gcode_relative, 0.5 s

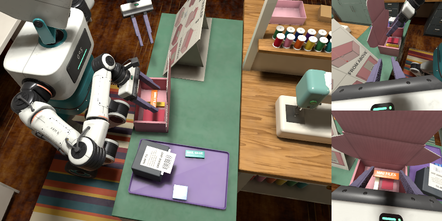R 444 -70 120, 61 8 -79, 13 -99 0, 93. L 357 178 162, 38 -67 -64, -87 -49 0, 34. Base. Camera 608 -613 1016, -11 48 -87, 98 18 -2

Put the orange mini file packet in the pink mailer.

T1 G91 G1 X1.0 Y-0.9 Z-75.3 A0.0 B0.0 C0.0 S82.8
